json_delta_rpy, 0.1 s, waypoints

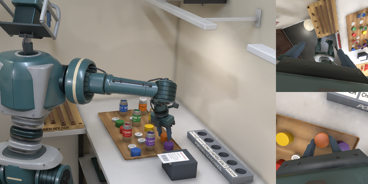R 385 -504 37, 23 -14 -96, -50 -87 1, 45. L 393 140 517, 0 0 -100, 0 -100 0, 110. Base. Camera -1436 -773 933, 91 21 -35, 23 -97 4

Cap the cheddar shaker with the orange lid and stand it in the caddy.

{"right": {"position": {"x": 18.5, "y": 4.3, "z": 32.4}, "rotation": {"roll": 0.1, "pitch": 0.2, "yaw": 0.6}, "grip": 0.32}, "left": {"position": {"x": -0.8, "y": 1.1, "z": -0.7}}, "base": {"forward": 0.1, "left": -0.2, "turn_left": -0.1}}
